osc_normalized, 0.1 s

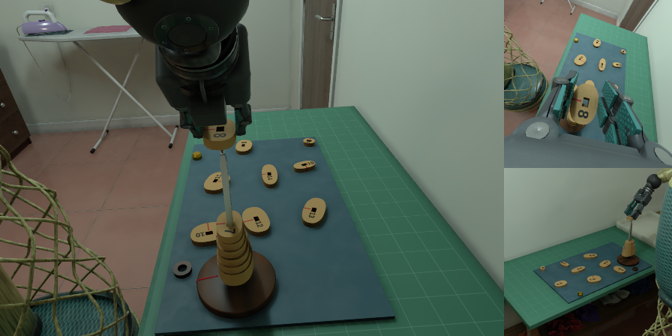R 636 -239 329, 2 71 -70, 100 -3 0, 42. Camera 653 -638 498, 5 84 -54, 99 -9 -5

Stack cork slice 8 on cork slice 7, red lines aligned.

[0.001, -0.001, -0.073, 0.000, 0.000, 0.000, 0.35]
